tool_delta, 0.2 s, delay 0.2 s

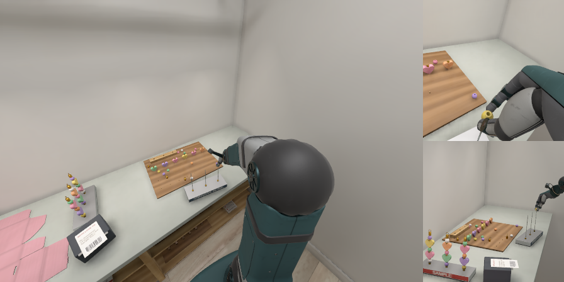R 42 540 566, -39 90 20, 45 0 89, 6, tips 16 32 125, 15 60 126, 7 44 68. Base. Camera 717, 0 57 82, 100 0 0

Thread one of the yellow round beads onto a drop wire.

R470500561500500500494t501505499i500495499m500500500 B500500500
